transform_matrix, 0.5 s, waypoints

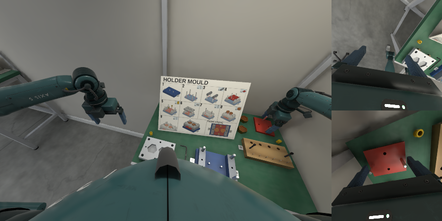R 488 -577 35, -1 0 -100, -93 36 1, 108. L 400 248 161, 0 0 -100, 0 -100 0, 110. Base. Camera 108 1 556, 67 1 -74, 1 -100 0
right matrix: -0.356 -0.934 -0.006 0.488 -0.934 0.356 0.003 -0.577 0.000 0.006 -1.000 0.035; gripper: 0.108
left matrix: 1.000 0.000 0.000 0.400 0.000 -1.000 0.000 0.248 0.000 0.000 -1.000 0.161; gripper: 0.110
base: 0.000 0.000 0.000

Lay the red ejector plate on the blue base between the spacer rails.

right matrix: -0.356 -0.934 -0.004 0.489 -0.934 0.356 0.001 -0.577 0.000 0.004 -1.000 0.032; gripper: 0.068
left matrix: 1.000 0.000 0.000 0.400 0.000 -1.000 0.000 0.247 0.000 0.000 -1.000 0.161
